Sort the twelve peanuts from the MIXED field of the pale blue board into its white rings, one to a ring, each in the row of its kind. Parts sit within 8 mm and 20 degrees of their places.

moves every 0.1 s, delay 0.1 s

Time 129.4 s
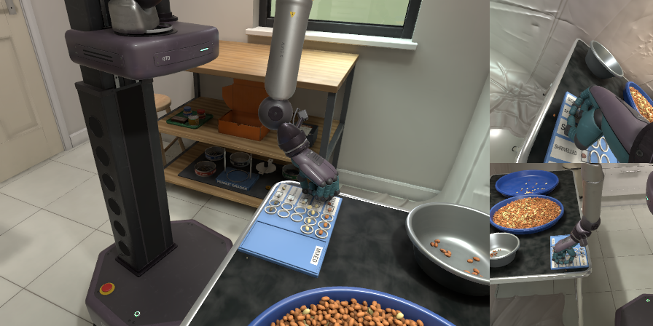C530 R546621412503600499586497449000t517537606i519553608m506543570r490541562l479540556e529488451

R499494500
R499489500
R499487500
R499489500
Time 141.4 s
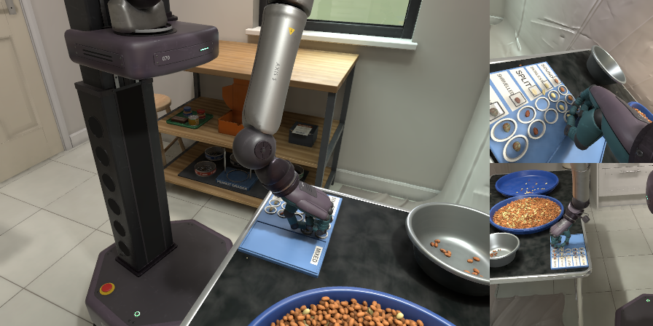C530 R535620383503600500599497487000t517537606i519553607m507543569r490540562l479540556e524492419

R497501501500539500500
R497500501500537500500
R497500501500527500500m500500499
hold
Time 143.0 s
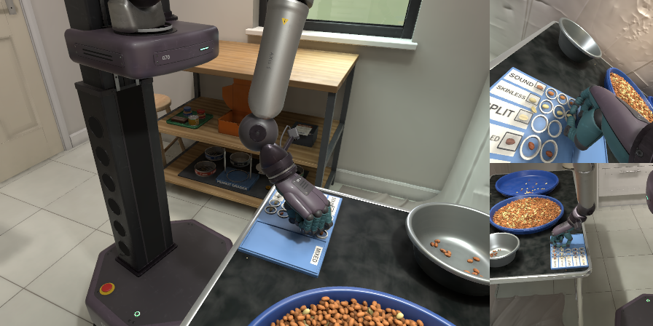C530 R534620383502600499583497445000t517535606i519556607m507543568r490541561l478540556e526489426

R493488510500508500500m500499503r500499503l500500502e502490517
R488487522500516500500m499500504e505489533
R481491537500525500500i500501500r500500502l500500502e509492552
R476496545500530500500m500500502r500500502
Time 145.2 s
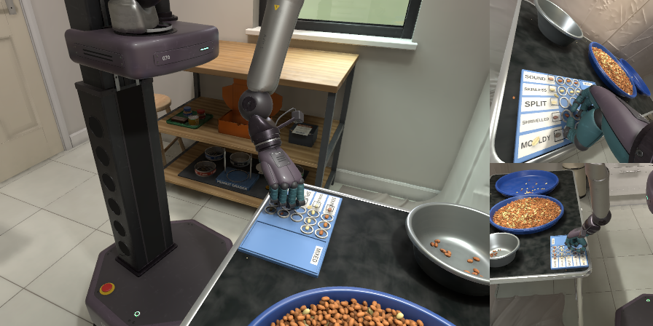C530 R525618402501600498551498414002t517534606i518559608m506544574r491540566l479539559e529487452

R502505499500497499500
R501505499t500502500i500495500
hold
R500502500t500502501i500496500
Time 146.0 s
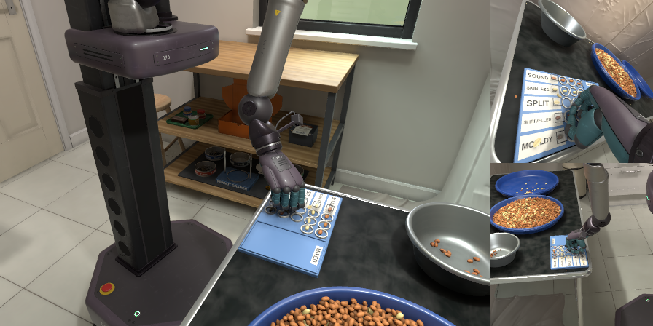C530 R526620402502600498553497415000t517538606i519552607m506544573r490540565l479539558e530489451

R499500500499487500500m500500497r500501498
R499500500499476500500t500501500i500499500r500501498
R499500499500467500500m500500498l500501499e501509478
R499500499500463500500
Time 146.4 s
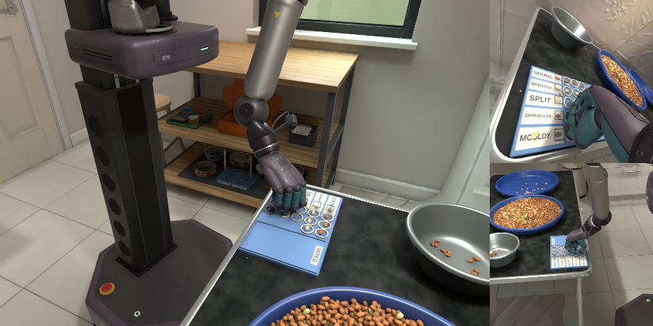C530 R526620401502600497570497428000t518539606i520551607m506544569r490541562l479540556e530491447

R499500500501461500500
R499500500501461500500
R499500500501461500500
R499500500500461499500e500515484
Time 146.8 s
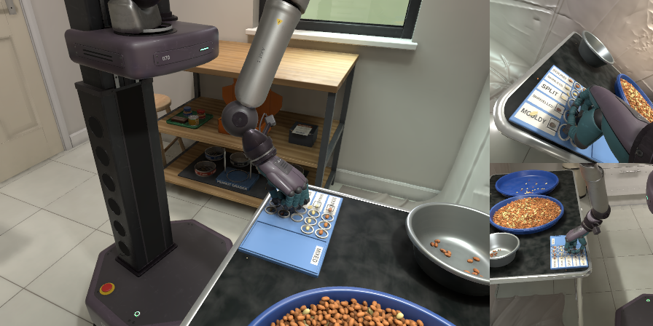C530 R526620401502600499594498465000t518538606i520551607m506544569r490541561l478540555e530494439

R500500500500461499500
R499500500501463500500
R499500500501473500500
hold
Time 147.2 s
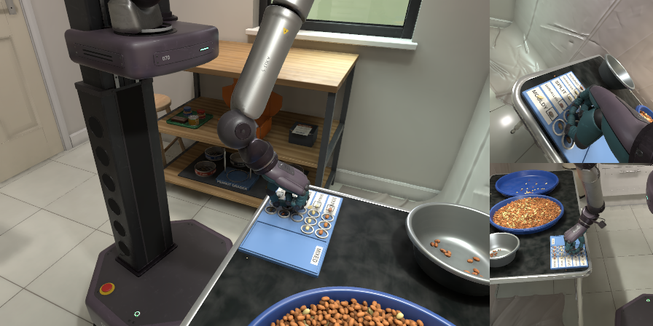C530 R527620401503600500600498506000t517538606i520551607m506544569r490541561l478540555e530498436

R499499500
R499499500
hold
Ri500498499
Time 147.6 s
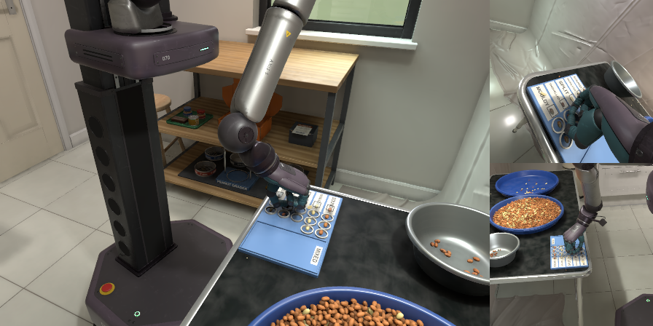C530 R527620402503600500599497511000t517539606i520551607m506544569r490541561l478540555e530499435

hold
hold
Ri500499500
R499500500500499500500t500499500i499503500m500500502r500500501l500499501
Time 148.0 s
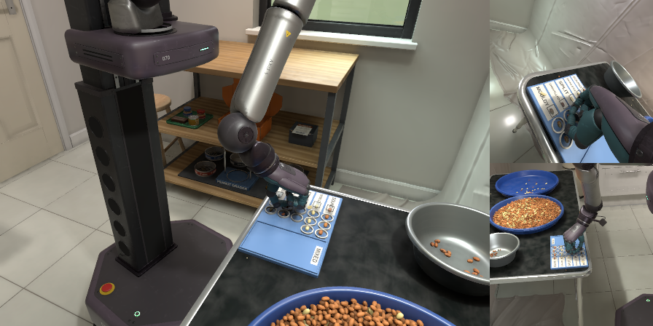C530 R527620402503600500599497511000t517539606i519551607m506544569r490541561l478540555e530499435

Rt500496500i499508500r500500502l500500502
R499499500t500495501i499509501m500501503r500501503l500500502
R499495500i499507501m500500502r500500502l500500502
R499492500500502500500i499505501m500500502r500500502
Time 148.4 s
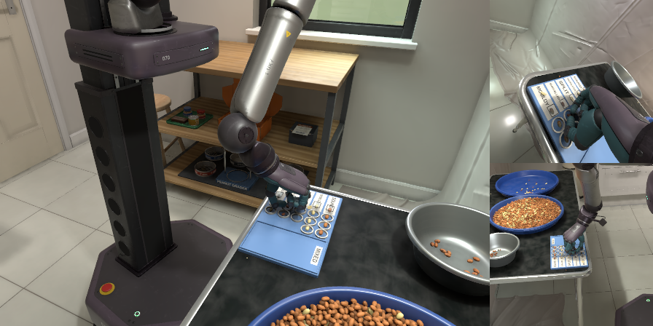C530 R527620401502600500599498511001t517535606i518558607m506544571r490541564l478540557e530499435

R499492500500507500500t500499500m500500502
R498493499500512500500i500501500m500500502r500499501l501500501e500491505
R497493499500519500500i500499500r500499501e499491506
R496493498500525500500
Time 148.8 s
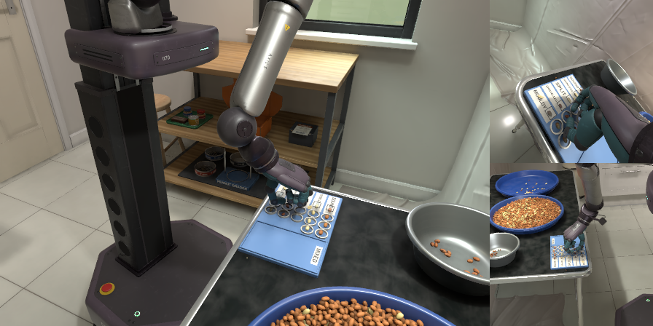C530 R526618401502600500600498500004t517533607i518561608m506544574r490540566l479540559e529495437

R496494498500528500500l500499501
R495494497500529500500
R496495498500524500500
R496497499500519500500
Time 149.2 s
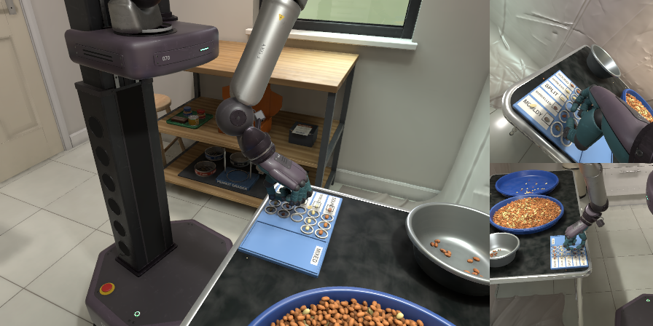C530 R525616401502600500595498469004t517533607i518561608m506544574r490540566l478539560e529491439

R498498499
R498499500500506500500
hold
hold
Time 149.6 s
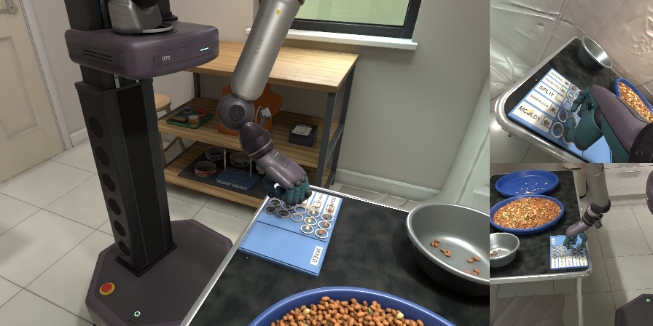C530 R525615400502600499591498460004t517533607i518561608m506544574r490540566l478539560e529489440

hold
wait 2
R500500500500493500500
R500501500500484500500e501509496
R500503500500475500500
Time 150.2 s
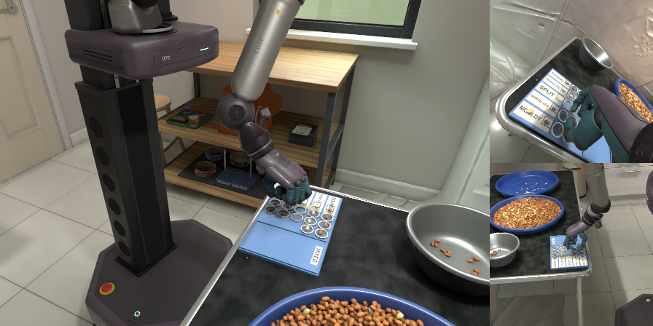C530 R525615401502600499593498463004t517533607i518561608m506544574r490540566l478539560e529489440

R500504500500468499500
R501504500500465499500
R501504500500464500500e501520492
R500504501500469500500e501516494
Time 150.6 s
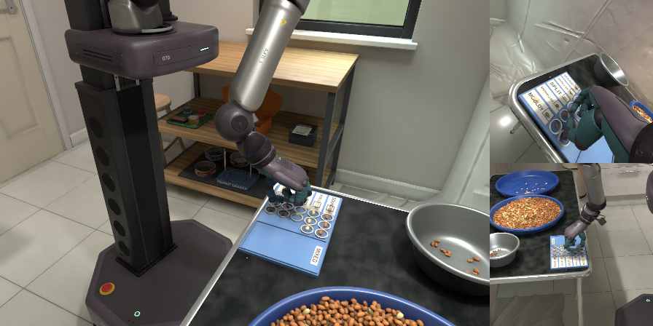C530 R526617401503600500600497503004t517533607i518561608m506544574r490540566l478539560e529495436

R499503501500476500500e501513497
R499502500500485500500
hold
hold
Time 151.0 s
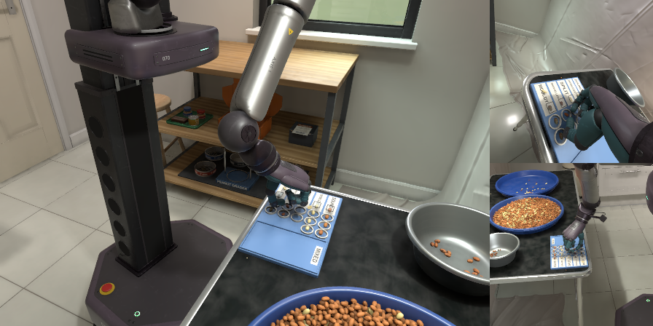C530 R526618401502600500597498524004t517533607i518561608m506544574r490540566l478539560e529499435

hold
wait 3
R500502502t500505500i501495500
R501504504
R501505504i501494500
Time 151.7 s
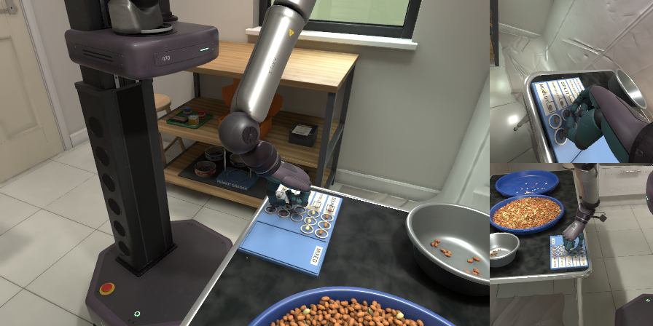C530 R526619401502600500597498525000t517537607i519557608m506544574r490540566l478539560e530499435

R501505502i500495500
Rt500501500i500495500
R499502500t500501500i500497499
Rt500504500
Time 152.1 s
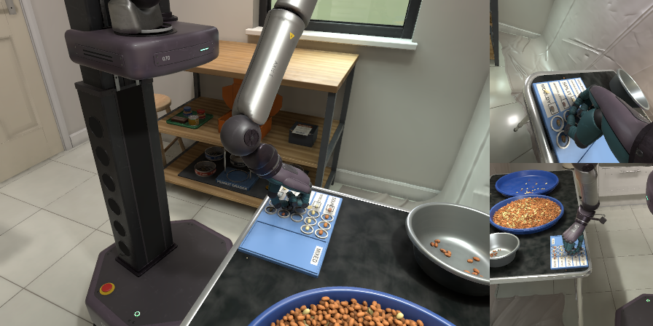C530 R527620402502600500597498525000t517538607i519552609m507544574r490540566l478539560e530500435

R498501500
Rt500500499
R499501500501502500500t501501499i501496499m500500499r500500499l500500499
R499501500501511500500m500500497r500500497l501500498
